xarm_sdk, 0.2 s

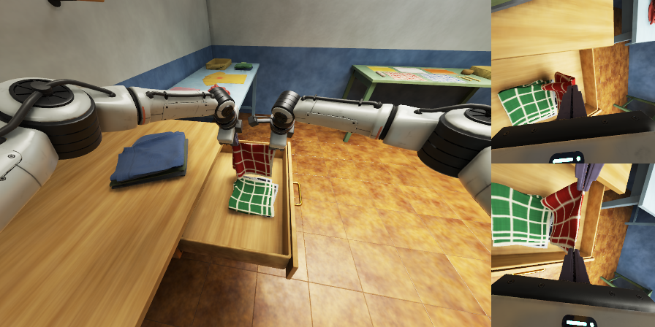R 689 -111 898, 53 -3 -85, 83 -15 53, 2. L 716 41 898, 52 -10 -85, 83 -15 53, 2. Base. Head 0 42. Camera 154 0 1287, 74 0 -67, 0 -100 0
right.set_servo_cartesian([689.3, -110.7, 898.4, 148.0, -3.5, 81.7])
right.set_gripper_position(15)
left.set_servo_cartesian([716.4, 41.4, 898.1, 147.9, 0.1, 79.7])
left.set_gripper_position(13)
base.move(0.0, 0.0, 0.0)
head.move(-0.1, 42.1)

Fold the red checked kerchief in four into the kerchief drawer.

right.set_servo_cartesian([693.8, -110.7, 894.9, 147.6, -3.3, 81.7])
right.set_gripper_position(0)
left.set_servo_cartesian([720.9, 41.9, 894.1, 147.8, 0.0, 79.7])
left.set_gripper_position(6)
